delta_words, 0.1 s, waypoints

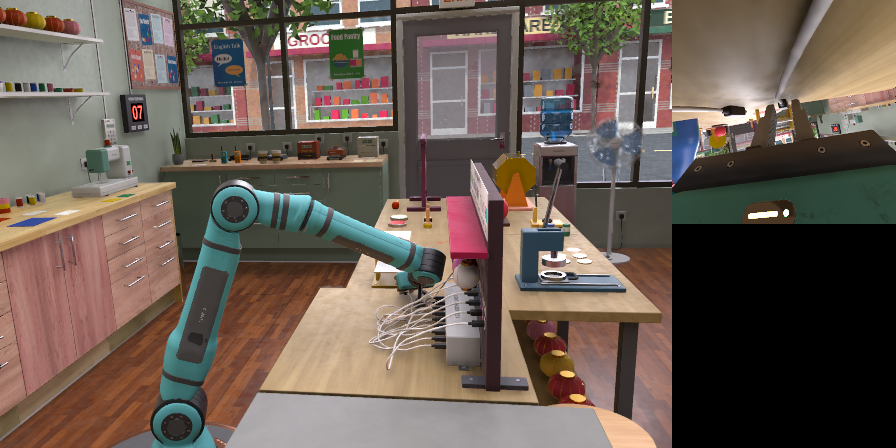R 192 594 1699, -19 58 79, -97 0 -23, 22. Camera 611, -1 22 98, 100 4 0

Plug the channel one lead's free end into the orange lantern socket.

R up 2 away 1 tipaway 0 close 22
